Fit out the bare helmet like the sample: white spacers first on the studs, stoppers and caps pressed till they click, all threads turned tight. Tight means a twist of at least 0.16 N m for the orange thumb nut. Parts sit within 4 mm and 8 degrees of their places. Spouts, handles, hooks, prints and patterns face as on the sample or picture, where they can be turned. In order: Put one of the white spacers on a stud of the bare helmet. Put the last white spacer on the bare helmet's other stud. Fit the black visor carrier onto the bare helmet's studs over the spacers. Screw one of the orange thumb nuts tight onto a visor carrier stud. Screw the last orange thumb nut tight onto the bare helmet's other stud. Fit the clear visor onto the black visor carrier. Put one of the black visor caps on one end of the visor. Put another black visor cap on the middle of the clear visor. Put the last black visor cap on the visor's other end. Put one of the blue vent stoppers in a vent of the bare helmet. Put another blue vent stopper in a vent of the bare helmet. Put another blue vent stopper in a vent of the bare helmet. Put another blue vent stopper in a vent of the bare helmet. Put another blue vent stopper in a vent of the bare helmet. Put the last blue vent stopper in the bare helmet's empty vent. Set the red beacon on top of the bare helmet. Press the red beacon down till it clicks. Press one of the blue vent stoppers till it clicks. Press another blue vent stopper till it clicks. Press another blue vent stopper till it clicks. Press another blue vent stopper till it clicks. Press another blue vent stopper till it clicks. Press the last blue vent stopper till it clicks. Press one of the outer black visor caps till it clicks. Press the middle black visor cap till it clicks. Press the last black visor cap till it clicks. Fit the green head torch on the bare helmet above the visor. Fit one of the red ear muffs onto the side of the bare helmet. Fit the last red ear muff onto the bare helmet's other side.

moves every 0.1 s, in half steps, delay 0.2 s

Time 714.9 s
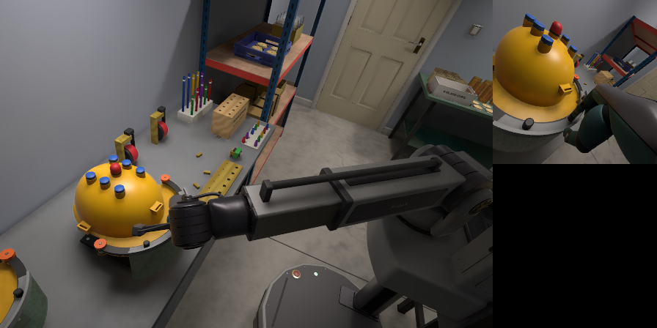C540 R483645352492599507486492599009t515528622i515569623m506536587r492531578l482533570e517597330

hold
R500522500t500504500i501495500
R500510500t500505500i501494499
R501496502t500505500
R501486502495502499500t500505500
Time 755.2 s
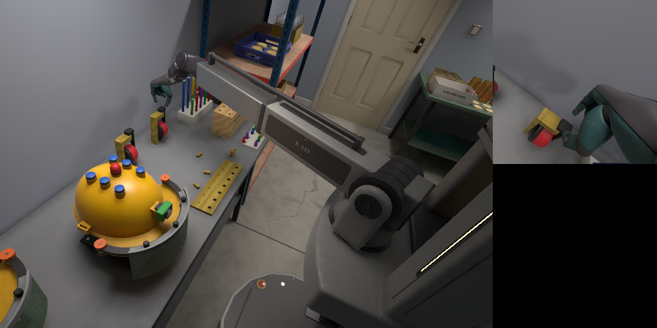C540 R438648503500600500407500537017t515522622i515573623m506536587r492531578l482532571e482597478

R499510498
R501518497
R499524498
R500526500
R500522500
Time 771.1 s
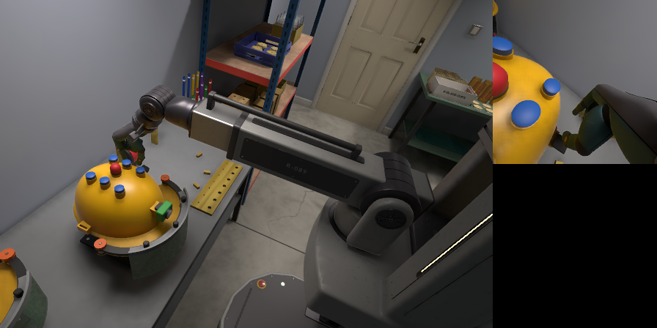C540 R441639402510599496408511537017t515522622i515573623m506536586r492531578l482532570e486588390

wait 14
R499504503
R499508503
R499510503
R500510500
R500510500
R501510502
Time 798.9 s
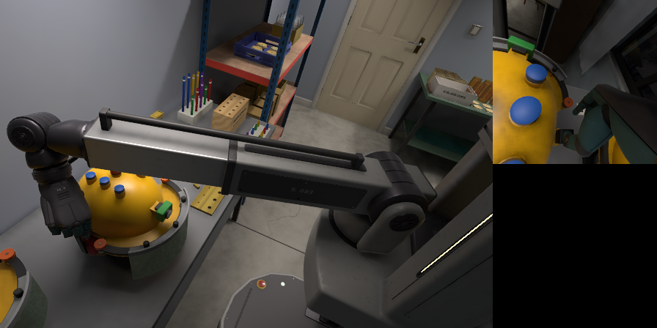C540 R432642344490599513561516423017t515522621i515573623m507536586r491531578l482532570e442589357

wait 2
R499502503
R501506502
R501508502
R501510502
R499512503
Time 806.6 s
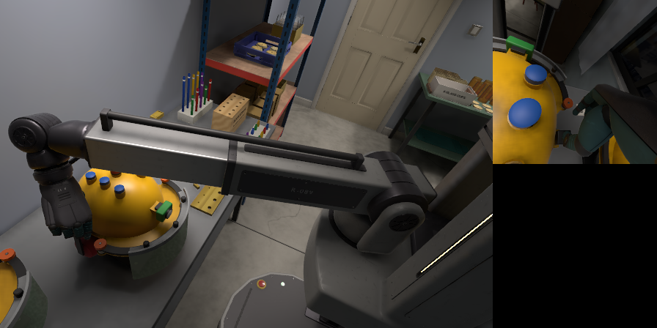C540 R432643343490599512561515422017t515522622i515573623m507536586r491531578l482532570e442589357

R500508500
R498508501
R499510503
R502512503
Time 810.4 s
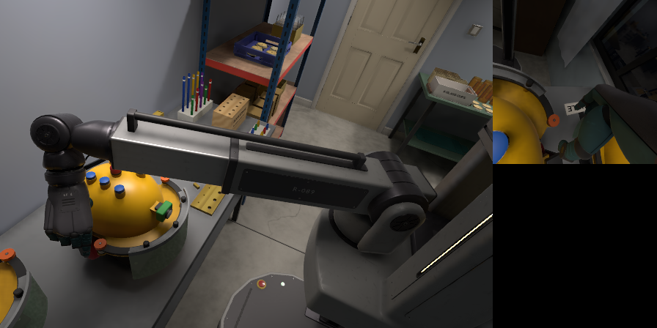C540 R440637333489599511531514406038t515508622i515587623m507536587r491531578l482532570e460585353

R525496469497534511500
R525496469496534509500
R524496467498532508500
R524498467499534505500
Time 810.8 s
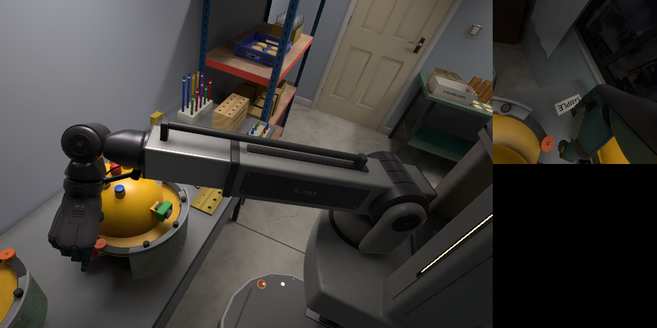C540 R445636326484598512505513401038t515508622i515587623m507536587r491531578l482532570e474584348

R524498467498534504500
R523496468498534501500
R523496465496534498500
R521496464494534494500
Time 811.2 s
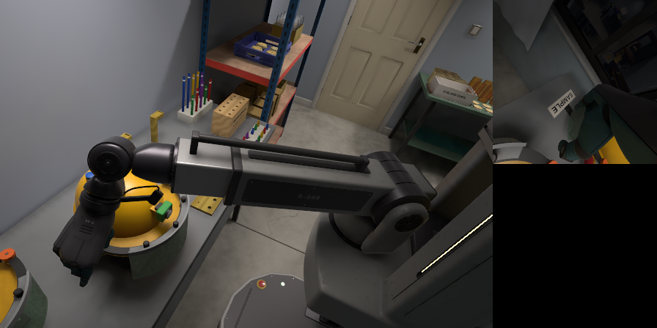C540 R451636318485598515478512403038t515508622i515587623m507536587r491531578l482532570e486584341

R520494467496534493500
R518492468495534491500
R516488467492532491500
R516484467490532492500
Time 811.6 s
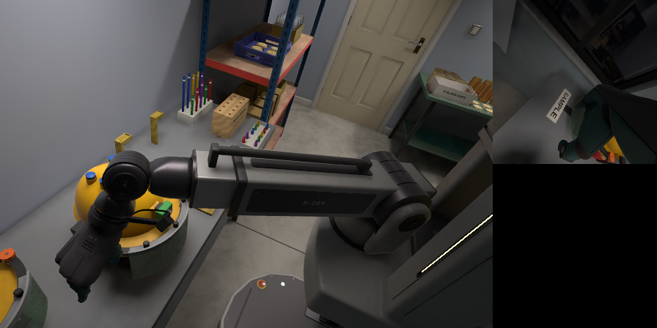C540 R456635310493599516454511412038t515508622i515587623m507536587r491531578l482532570e493584333

R515482470491534493500
R513480471491534493500
R512480470491532493500
R512480474493530497500
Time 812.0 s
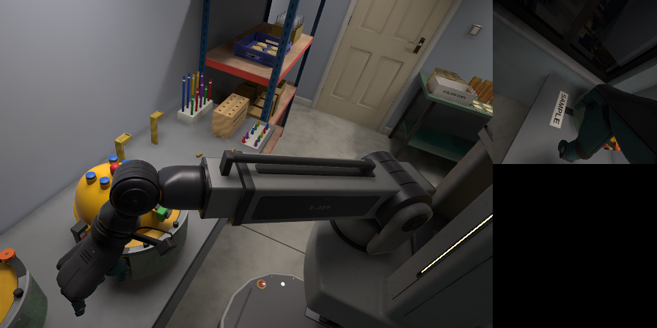C540 R460631302503599510433509426038t515508622i515587623m507536587r491531578l482532570e498581327

R510482478496528498500
R507486484497520499500
R504490491498512501500
R502494496500506500500
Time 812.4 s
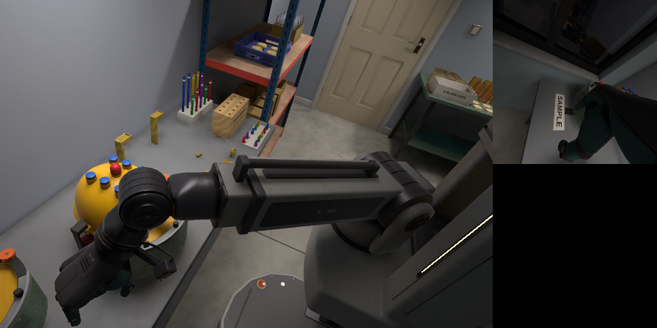C540 R462627296507600505419509442038t515508622i515587623m507536587r491531578l482532570e502578321

R500498500500502500500
hold
hold
hold
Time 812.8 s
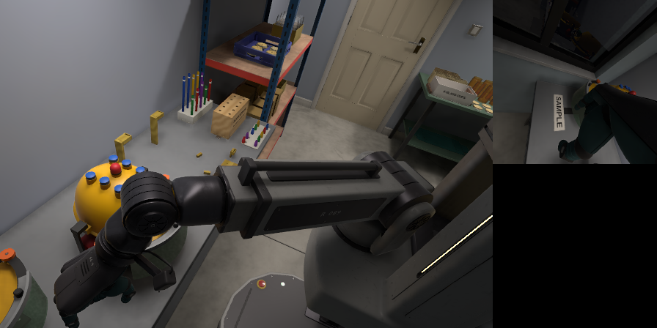C540 R463626295507600505417508446038t515508622i515587623m507536587r491531578l482532570e503577320

hold
hold
hold
hold
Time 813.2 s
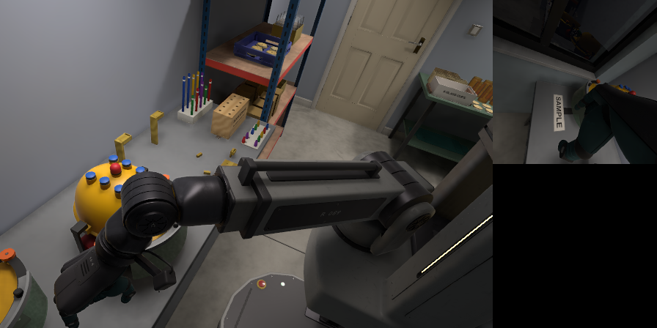C540 R463626295507600505417508445038t515508622i515587623m507536587r491531578l482532570e503578320

hold
hold
hold
hold
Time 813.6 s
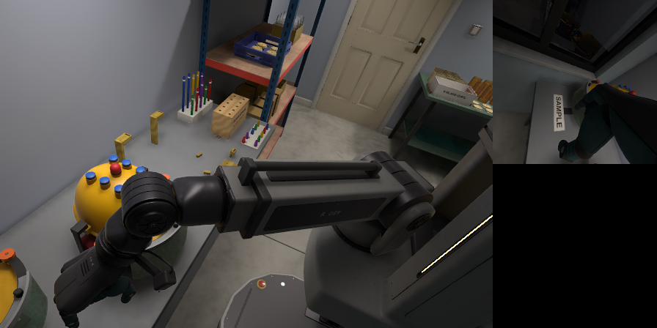C540 R463626295507600505417508445038t515508622i515587623m507536587r491531578l482532570e503578320

done
